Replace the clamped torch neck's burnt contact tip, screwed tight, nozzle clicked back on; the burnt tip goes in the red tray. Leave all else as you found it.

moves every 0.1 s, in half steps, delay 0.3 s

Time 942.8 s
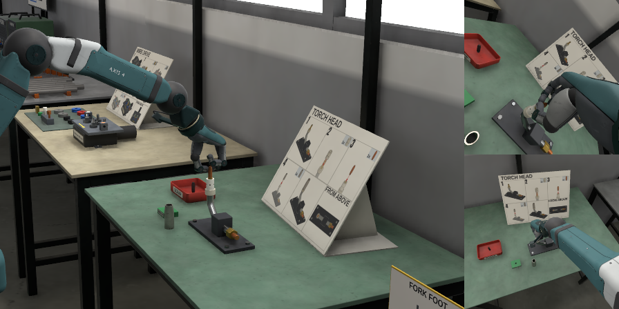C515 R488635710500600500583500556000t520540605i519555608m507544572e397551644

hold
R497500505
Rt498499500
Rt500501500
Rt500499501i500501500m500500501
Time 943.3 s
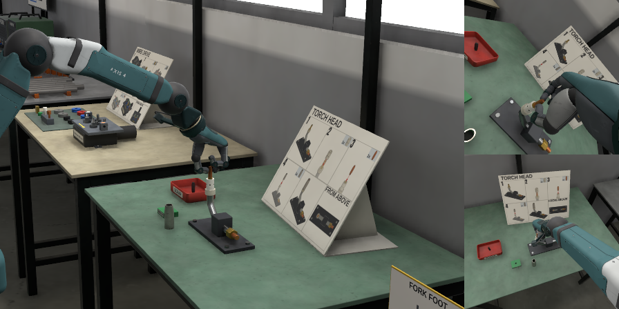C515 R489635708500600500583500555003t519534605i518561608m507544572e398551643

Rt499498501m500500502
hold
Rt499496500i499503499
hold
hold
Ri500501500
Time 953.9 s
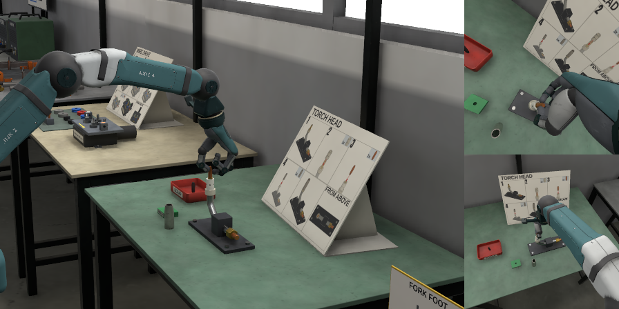C515 R488635709459591501589539522001t514534607i519557608m507543564e410563651

hold
hold
Rt506517490i504484491
Rt502506497i501494497
Rt500499500i500501500
R496504499t500497500i500503500
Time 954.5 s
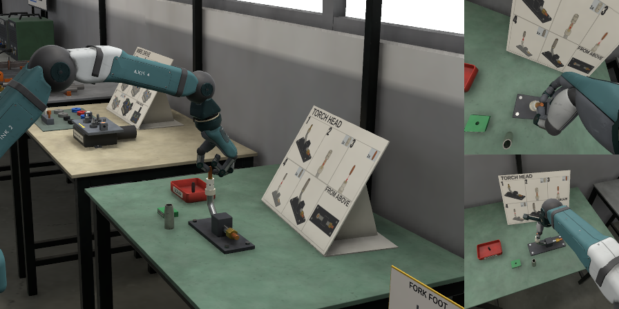C515 R488635709461590518592540501002t514534607i519556607m507545562e408560649

Rt500495500i500505500
Rt501493500i499509500m500499505
Rt502498499i499506500m500499506
Rm500500506
R500500500500498500500t502502500m500500506
R500500502498488498500m500500505
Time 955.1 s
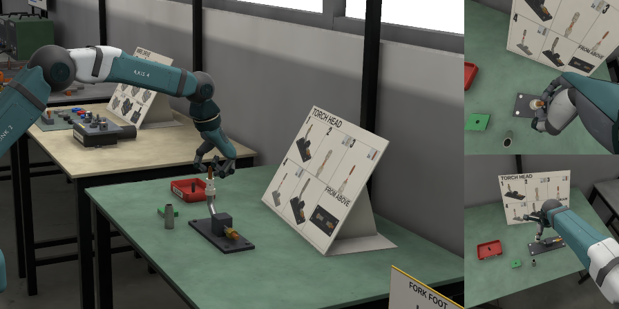C515 R487635708460590517591541501012t515527607i518564607m507544565e408560649

R500498502493472497500m499499504
R501498504488450492500
R501498504485432489500
R501500506481418487500m500500501
R499500506479410488500
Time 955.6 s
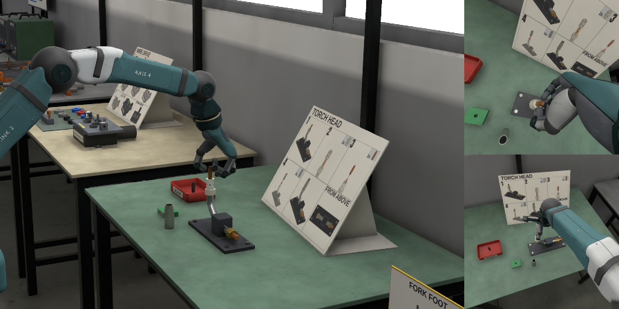C515 R488635708459591511591540509011t517529607i518565607m506544573e409561650

R499500506481414487500
R499500504484424489500
R496500503486438491500
R496498503488450492500
R498498500493464495500
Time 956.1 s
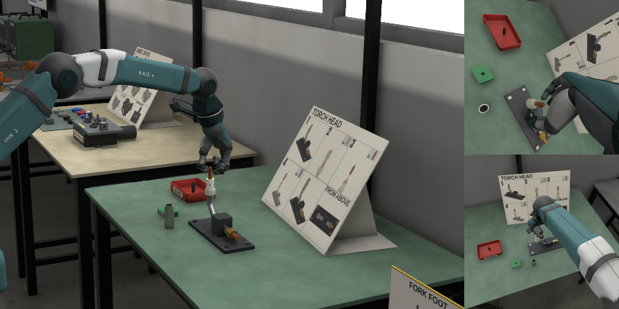C515 R488635708481593467563537569010t517529607i518565607m506543574e410564653

R500500500495478497500
R500502500498490498500
hold
hold
R500498500t500505500i500496501
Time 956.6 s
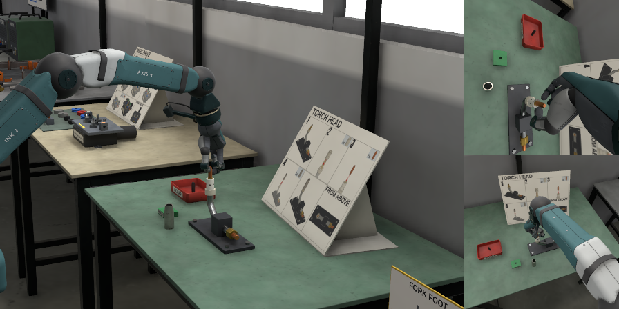C515 R489635708500590456537541584010t517529607i518565607m506543574e410565654

hold
Ri500495500
Rt500497499i501494499
Ri501494499
Ri501495500
Ri500499500
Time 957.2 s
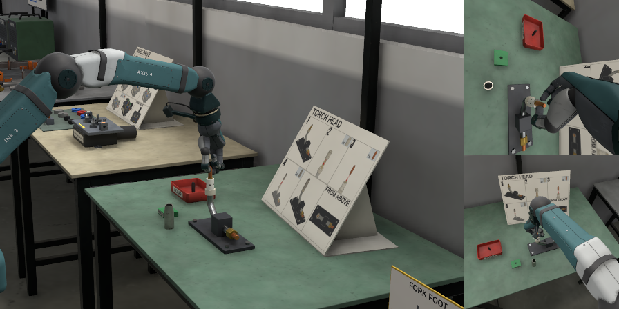C515 R489635708500590456537541584005t517532607i518562608m506543574e410565654

Rt501505498i501496497m500500499
Rt501514495i502489493m500500497
Rt503520490i504482487
R500500498500504502500t502520489i504480486m500500497
R500500498503524505500t503521488i505478485m500500497
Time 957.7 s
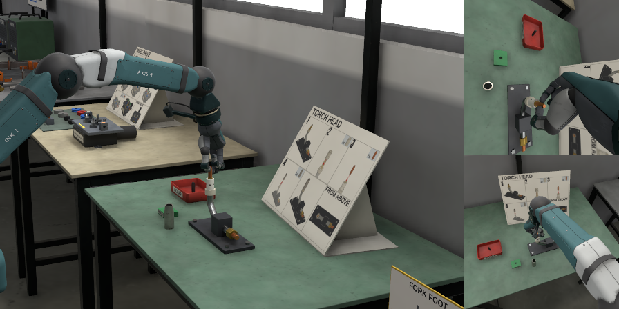C515 R489635708500590456537541584004t518532605i519557608m506543574e410565655

R502500498506546511500m500500497
R502500498507556513500t502520488i505478484m500500497
R503502495509558513500m500500497
R501502496508556511500
R501502496508556511500m500500497
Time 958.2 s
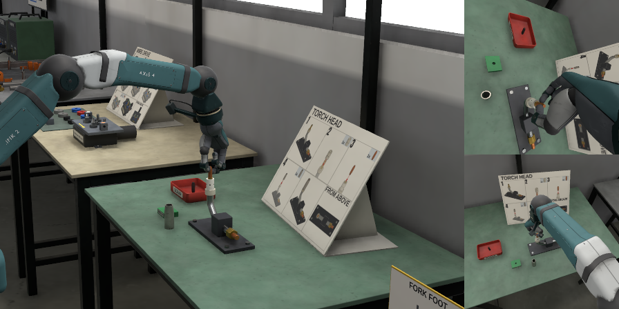C515 R488635709486591461553540575002t518534606i519557608m506544569e411566655

R501502494510556508500
R501502494510556508500
R500502492511558506500t504521486m500501498
R500502490513558505500
R498502490513558505500
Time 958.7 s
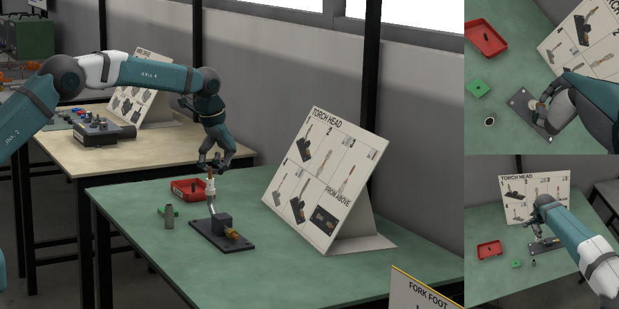C515 R488635709463592484581540542002t516534607i519557608m506544564e412565653

R498502490513554505500
R496500491509534502500
Rt499517490i503485491
hold
Rt500518489i504484490
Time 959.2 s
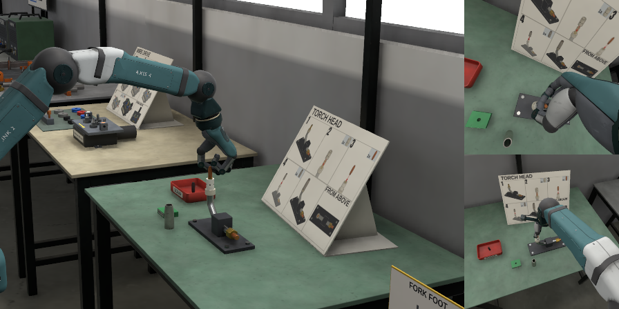C515 R487635710459590516591541503000t521539603i520550604m506545563e409561650

R499498496500500500500t500519488i504483488 B500500500
Rt500520487
Rt500521486i504483487
Rm500501500
R500498498
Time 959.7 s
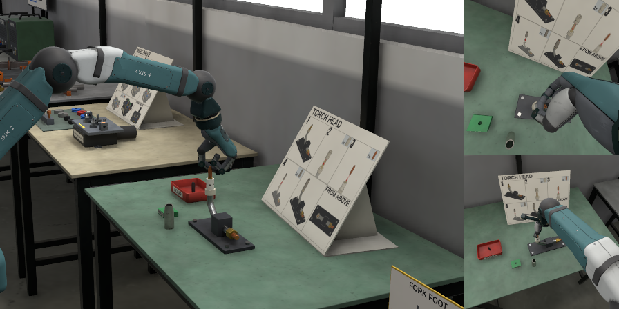C515 R488635711460590517591541501000t521540605i520549606m506544563e409561650

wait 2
Rt500520485i504484486
R500500498500500500500t500519485
Ri504485486
Rt500518485
Rt500517485i504486487
Ri504486487
Rt500514487i503489489m500500501
Rt498504494i501500496m500500503
Rt497490501i498515503m500497507
Rt496484502i497521505m500498509
Rt496484504i497517504m500499508
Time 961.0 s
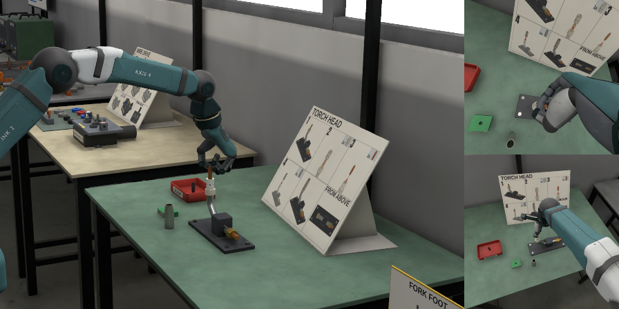C515 R488635711459590517591541501000t521540604i520550605m506545563e409561650

Ri499507501
R500500500500494498500t500499501i500500499
R499502494495482497500t500502499i500498500
R498502492491464496500t500503499i500498500
R500502498486442491500t500502500i500498500
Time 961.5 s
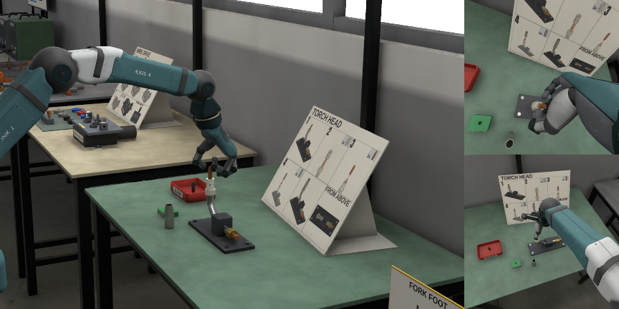C515 R488634710459590517591541501017t517524606i517570608m506543573e409561650

R501500504484424489500
R499500506481414487500t500501501
R499500506481412487500t500501500i500499500
R499500504481418487500t500501500
R496500503484428489500t500501500i500499500
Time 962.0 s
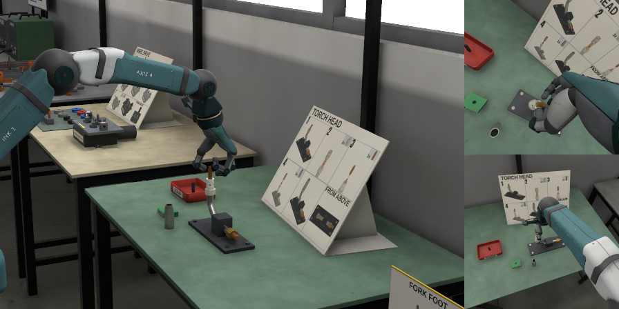C515 R488635709463593492586537535013t517527606i517567608m506543574e410563651

R496498503488442492500i500499500
R498498502491458494500t500501500
R500500502493472495500
R498500500495482497500
hold
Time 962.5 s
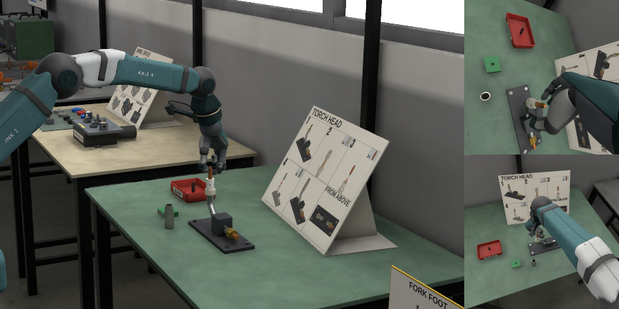C515 R488635709491591460548539579011t517528606i517566608m506543574e410565654

hold
R502500500500500500500
hold
R500500500
Rt500504500i500495500
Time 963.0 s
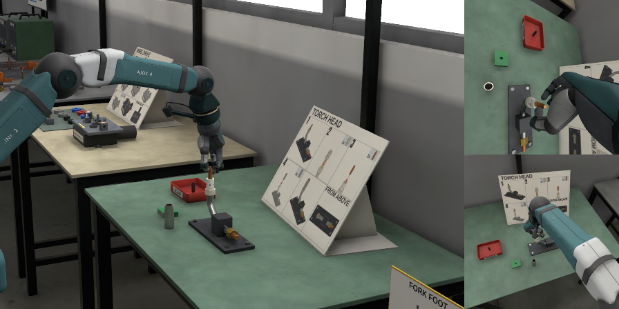C515 R488635709500590456536541584011t517529606i517566608m506543574e410565655

R500500498
Ri500495500
Rt500498500i501495500
Rt500497500i501495500
Ri501495500
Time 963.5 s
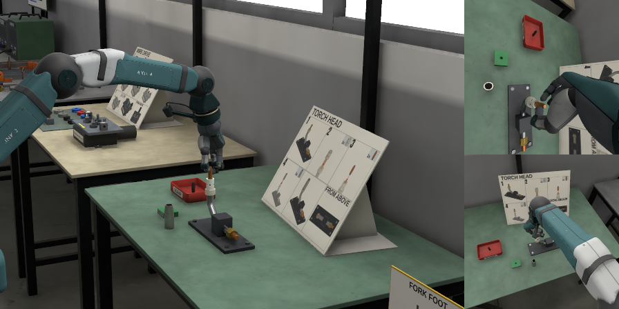C515 R489635708500590456536541584007t517531606i518562608m506543574e410565655

Ri500495500
Rt501505498i501495497m500500499
R500500498501512504500t501513495i502489492m500500497
R501500496504534509500t502520490i504483486
R501500496508550511500t502520489i505480484m500500497
